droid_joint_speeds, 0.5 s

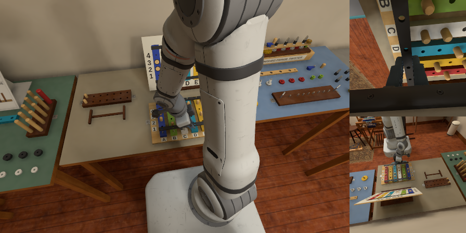R joints -20 16 144 -42 36 -32, 349 12 61, 0 -41 -91, 100 -1 1, 15. Torso joints 468. Base. Camera -7 138 675, 55 -9 -83, -16 -99 0

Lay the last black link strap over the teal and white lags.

[0.01, 0.02, 0.01, -0.03, -0.02, 0.03, 0.93, 0.000, 0.000, 0.000, 0.000]
